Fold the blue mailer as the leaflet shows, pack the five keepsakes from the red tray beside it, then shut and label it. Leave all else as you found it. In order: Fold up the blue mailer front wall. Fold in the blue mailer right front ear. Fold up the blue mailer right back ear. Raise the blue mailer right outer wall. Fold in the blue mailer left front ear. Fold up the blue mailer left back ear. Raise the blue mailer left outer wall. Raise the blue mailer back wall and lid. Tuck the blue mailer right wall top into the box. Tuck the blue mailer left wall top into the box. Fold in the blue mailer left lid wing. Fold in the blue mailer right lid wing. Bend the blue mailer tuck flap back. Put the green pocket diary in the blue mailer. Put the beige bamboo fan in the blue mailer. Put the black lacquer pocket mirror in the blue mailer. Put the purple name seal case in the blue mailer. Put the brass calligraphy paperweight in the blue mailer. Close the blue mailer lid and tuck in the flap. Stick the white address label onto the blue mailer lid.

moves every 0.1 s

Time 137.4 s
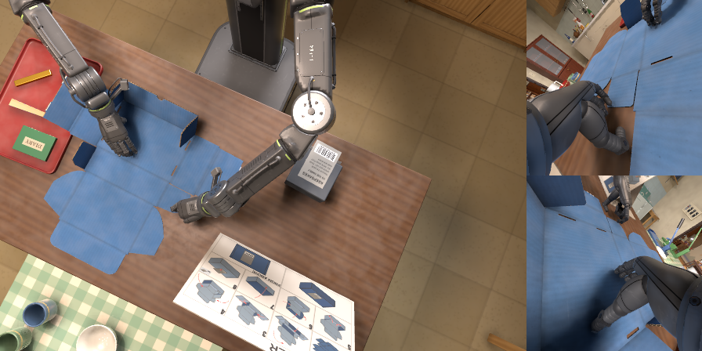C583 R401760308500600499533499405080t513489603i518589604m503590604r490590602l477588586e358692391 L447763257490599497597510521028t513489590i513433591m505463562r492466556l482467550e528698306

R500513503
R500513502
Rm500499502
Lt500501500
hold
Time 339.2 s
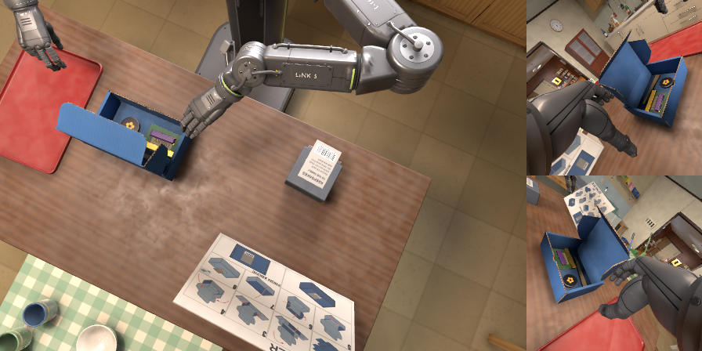C583 R378704343504598479520479404043t513511604i520567605m506567605r492534556l482533550e353670447 L464704307483598489583520551081t513511603i518412604m504411605r490410602l476413586e566659319

R501475501e500472499 L501475500e499474499
R501483501e500478499 L501484501e499481500
hold
hold
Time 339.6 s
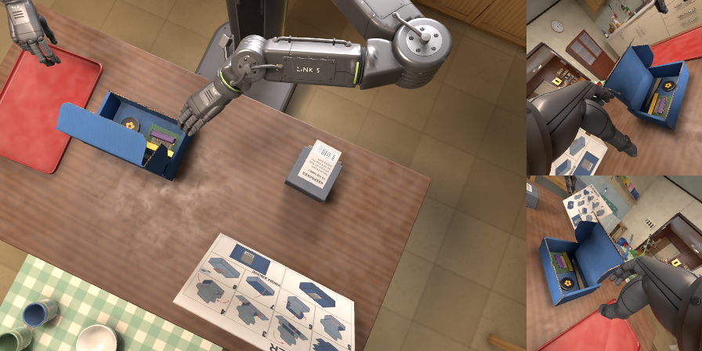C583 R378699344504598480520479404043t513511604i520567605m506567605r492534555l482533550e353662447 L464699307483598489583520551081t513511603i518412604m504411605r490410602l476413586e566652319

hold
R500499500
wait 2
R501499501
Lr500502500
Li501499500r499519500l501507503
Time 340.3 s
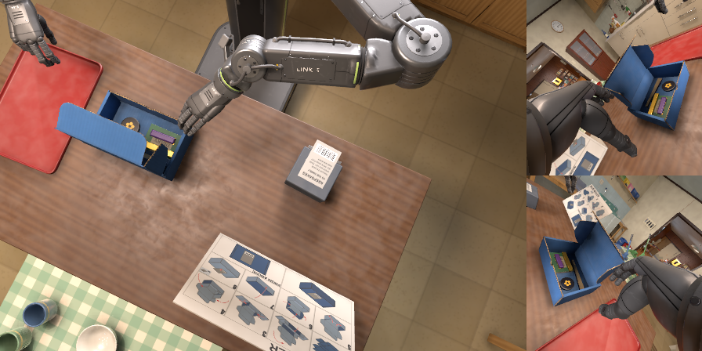C583 R378699343504598480520479404043t513511604i520567605m506567605r492534555l482533550e353662447 L464699307483598489583520551081t513510603i518412604m504411605r490412603l476413586e566652319

Li502499500m501500500r500544488l503532504
Lm502500500r502552463l506551486
Lr502535458l505544465
Lr501513469l503521463
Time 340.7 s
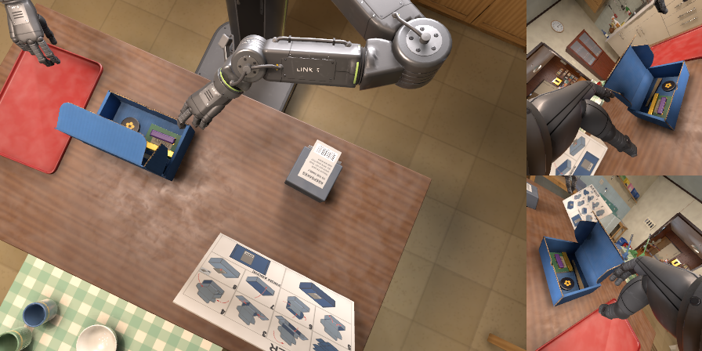C583 R378699343504598480520479404043t513511604i520567605m506567605r492534555l482533550e353662447 L464699307483598489583520551081t513510603i519411604m505411605r491466565l483467566e566652319

Lr501501488l500503476
Ll500500493
R505498498500501501500 L500501500501499501500t500497501i500503501m500503500r500499496l500500496
R520492488503508501500 L498509498505494504500t500492501i500509501m500509500
